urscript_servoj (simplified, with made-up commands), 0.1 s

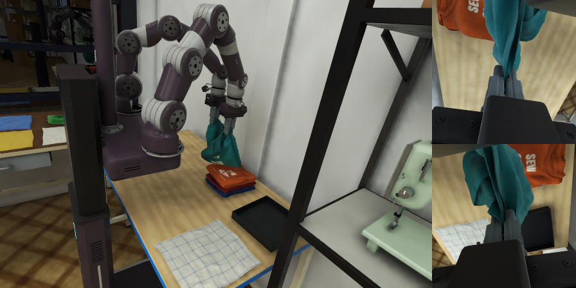R joints -19 24 6 112 5 38 -75, 411 -61 321, -1 6 -100, 100 0 -1, 7. L joints -17 2 50 78 4 52 -75, 414 63 326, -6 -4 -100, -100 0 6, 7. Torso joints 846. Base. Camera -214 -861 711, 53 74 -41, 84 -54 11
right: servoj([-0.3276, 0.4121, 0.1060, 1.9507, 0.0834, 0.6595, -1.3071])
right: rq_move(235)
left: servoj([-0.3026, 0.0410, 0.8684, 1.3641, 0.0733, 0.9158, -1.3131])
left: rq_move(236)
set_torso([0.846])
set_base([0.000, 0.000, 0.0000])

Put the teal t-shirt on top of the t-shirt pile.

right: servoj([-0.3326, 0.4096, 0.1058, 1.9528, 0.0803, 0.6591, -1.3006])
right: rq_move(236)
left: servoj([-0.2993, 0.0346, 0.8704, 1.3695, 0.0745, 0.9136, -1.3167])
left: rq_move(234)
set_base([0.009, -0.019, 0.0222])
